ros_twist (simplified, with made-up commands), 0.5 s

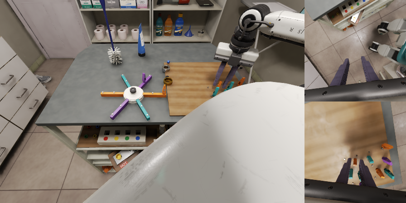R 253 -569 48, 0 0 -100, -91 -40 0, 27. L 359 180 177, 0 0 -100, -88 -48 0, 40. Base. Head -42 50. Camera 127 -52 455, 47 -43 -77, -67 -74 0

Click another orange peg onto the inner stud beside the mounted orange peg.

right_twist: {linear: {x: 0.000, y: 0.000, z: 0.000}, angular: {x: 0.00, y: 0.00, z: 0.00}}
right_gripper: {position: 0.000}
left_twist: {linear: {x: 0.000, y: 0.000, z: 0.000}, angular: {x: 0.00, y: 0.00, z: 0.00}}
left_gripper: {position: 0.040}
cmd_vel: {linear: {x: 0.000, y: 0.000}, angular: {z: 0.000}}
head: {pan: 0.00, tilt: 0.00}
